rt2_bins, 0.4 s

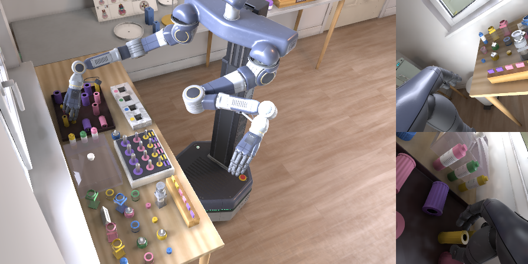R 573 -497 57, 25 -22 -94, 67 74 0, 33, tips 15 23 124, 24 71 125, 6 71 125, -10 40 66, -21 39 59. L 391 349 242, 20 2 -98, -97 -10 -20, 96, tips 15 12 123, 21 -106 124, 4 -106 125, -13 -107 122, -28 -104 102. Base. Camera 1263 762 1442, -55 -39 -74, -64 77 7

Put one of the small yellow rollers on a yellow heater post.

0 128 128 128 128 128 128 224 128 137 128 128 119 128 128 119 128 128 128 128 128 128 128 128 128 128 128 128 128 0 128 128 128 128 128 128 128 128 128 128 128 128 128 128 128 128 128 128
